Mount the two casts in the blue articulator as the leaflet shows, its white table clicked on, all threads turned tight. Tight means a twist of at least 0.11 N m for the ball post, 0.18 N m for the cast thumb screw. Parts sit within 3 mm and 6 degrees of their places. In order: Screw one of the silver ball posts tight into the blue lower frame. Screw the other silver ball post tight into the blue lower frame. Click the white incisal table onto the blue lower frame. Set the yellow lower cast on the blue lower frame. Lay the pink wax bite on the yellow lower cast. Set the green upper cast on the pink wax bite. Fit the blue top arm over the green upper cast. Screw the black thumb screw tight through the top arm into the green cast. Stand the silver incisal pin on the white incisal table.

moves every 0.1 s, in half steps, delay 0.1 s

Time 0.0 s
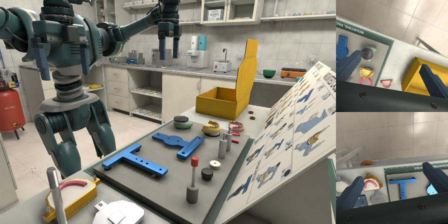C519 R432521379499600500544500590110e360457363 L501512450500600500545500589110e490462525

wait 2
R499498499
R496496493500502500500
R492496488500506497500
R489494486500508497500e479504501
R485492481501510499500e477502502
R484490477502510496500e472508502
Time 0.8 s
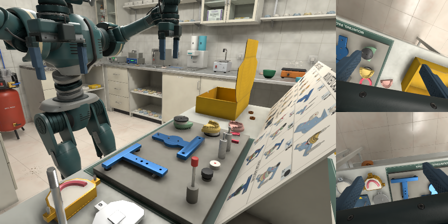C519 R430520377501600500547500588110e357458363 L501512450500600500545500589110e490462525

R482492475502512496500e467512500
R480492475504512496500e466514502
R478492474504514496500e462520500
R475494474506514495500e462524500
R475496477507514493500e462528500
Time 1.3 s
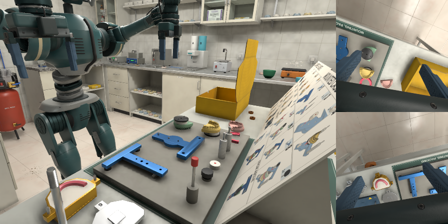C519 R426518370505600503556495582110e348461363 L501512450500600500545501589110e490463525

R477498478507514493500e462532500
R478500482510514493500e466538499
R481504485512512492500e470544498
R485508490513510493500e475546496
R489510494513508493500e482550495
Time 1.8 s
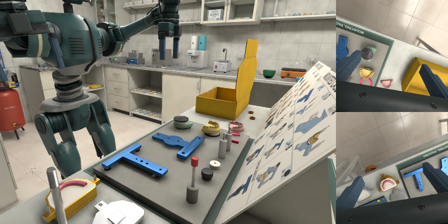C519 R419518365514598512566482573110e337474363 L501512450500600500545501589110e490463525

R494510500514504492500e486554494
R503510506514502492500e495556491
R508512512516500493500e506554489
R514512517514496495500e515554486
R521510522514492495500e523554487
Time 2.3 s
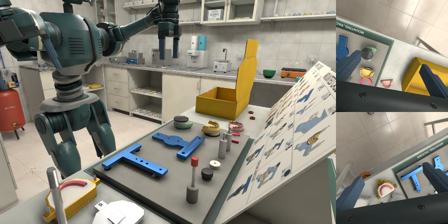C519 R420521366521595525566468568110e337489360 L500512450500600500545501589110e490462525

R527506526511490495500e533552483
R533502529510486496500e540542484 Le499496499
R536498532507484496500e546532484
R540494537506482497500e556528483
R540490539503480497500e563518485
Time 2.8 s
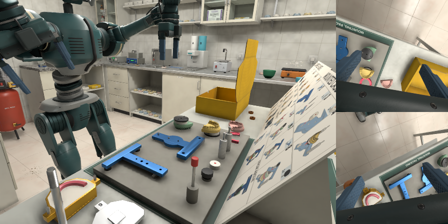C519 R428521374521591536556459572110e348499356 L500512450500600500545500589110e490462525

R538488538499480499500e560508488
R536484538497480500500e561496489
R534482536493480501500e560490491
R531478534491480503500e562484494
R529476533489480502500e562476496
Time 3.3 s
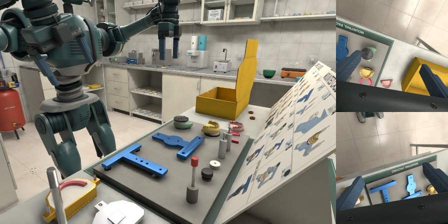C519 R438517384513593535541462583110e365498354 L501512450500600500545500589110e490462525

R526476531486482502500e555468498
R523478528484484504500e550466500 Le501504501
R519476523484486504500e545462504
R516476520483486502500e541462506
R514476517483488502500e537462507
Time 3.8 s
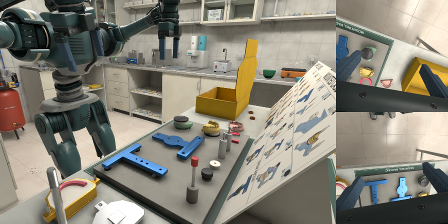C519 R443512391506597525530474592110e376491354 L501512450500600500545500589110e490463525

R511478514481490504500e529456508
R508480512483492502500e525460509
R507480510486494502500e522468509
R505484506486496502500e521468511
R504486504486496502500e514470509
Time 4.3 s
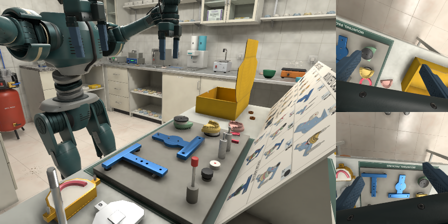C519 R446505394501600509522491597110e385479356 L501512450500600500545500589110e490462525

R504488504490496501500e510476507
R503490503493498501500e508482506
R501492501496498501500e507488504
R500496500497500500500e503492503
hold
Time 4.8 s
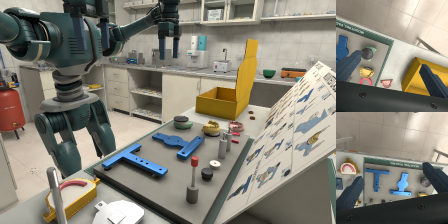C519 R447502395500600501519499598110e387475358 L501512450500600500545500589110e490462525

R500500500
hold
hold
B502499499
B511496496
B524491492
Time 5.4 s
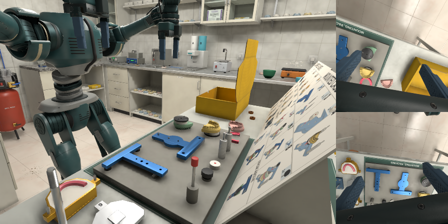C519 R447502395500600500520500598110e387474358 L501512450500600499545501589110e490462525

B536486488
B546482485
B554479482
B558477481
B558477481
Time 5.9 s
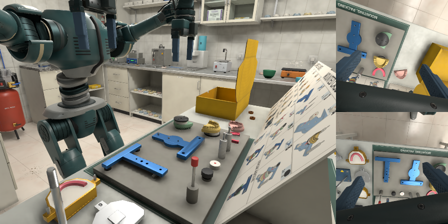C519 R460502370500600500526500597110e397474337 L517512422500600499550501587110e511462497

B554478482
B549481483
B540484486
B529489490
B516494495
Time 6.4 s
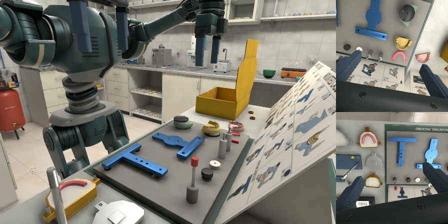C519 R470503347500600501531499595110e405475319 L530512395500600500555500584110e526462473

hold
hold
hold
hold
hold
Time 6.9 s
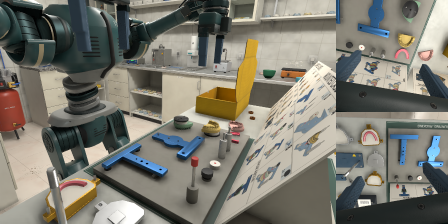C519 R471502345500600500531500595110e406475316 L530512393500600500555500583110e529462469

hold
hold
E501500
E515504
E539510
E561516
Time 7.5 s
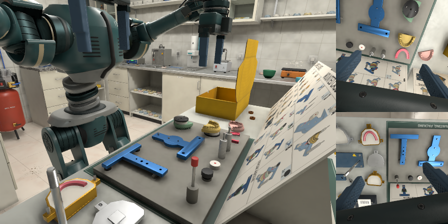C519 R471502345500600500532500595110e406475316 L531512393500600500555500583110e529462469

E566517
E548512
hold
hold
hold
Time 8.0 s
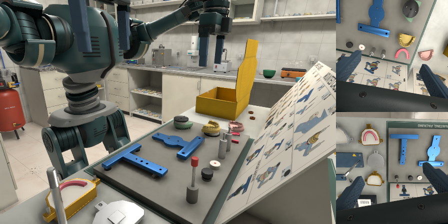C519 R471502345500600500532500595110e406475316 L531512393500600500555500583110e529462469

hold
hold
hold
L488516500498500497460
L474534500496500493460
L458554501492500488460
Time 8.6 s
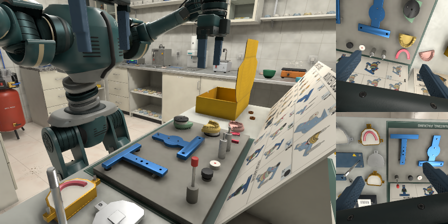C519 R471502345500600500532500595110e406475316 L529514393501600499555500583110e529462469

L448568501490500485500
L441578501489500483500
R503502501500502500460 L436582501489500483500
R517512508500506500460e512492504 L435584500487502484460e498506479
R537524516500514500460e524484508 L436582501487502484465
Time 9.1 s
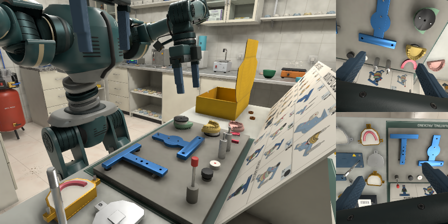C519 R471503345500600500533500595103e407475316 L514534394516598490555500583090e531465470

R561538527500524500460e549486513 L436580501489500483500
R579550532500532500460 L436580501489500483500
R588558536500534500460 L438578500487500484500
R590560539500536500500 L441574501488500486500
R591558541500536500500 L453558502491500489500
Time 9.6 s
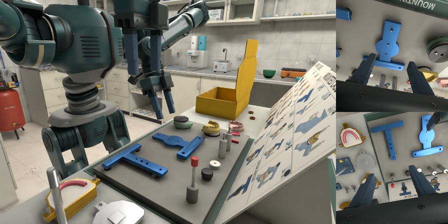C519 R492516354500600500558500582053e426474321 L496557395531593479556500583060e527471453

R591558541500536500500 L469540501495500492500
R593560539499536498500 L486520500
R593560539499536498500
R591560541500536500500
R591558541500536500500
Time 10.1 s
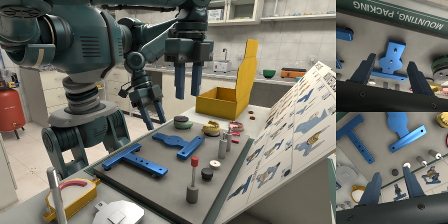C519 R514531364499600500579501561040e444478330 L492563395535591477556500583060e525475447

R590560539499536498500
R590560539499536498500
R587558538499534498500
R582554534501532497500
R566542528501526497500
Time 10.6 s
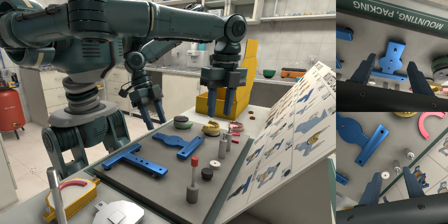C519 R538546375499600500594501533040e464487351 L492563395535591477556500583060e525475447

R548530519499518498500
R525516510499510498500
R509506503
hold
hold
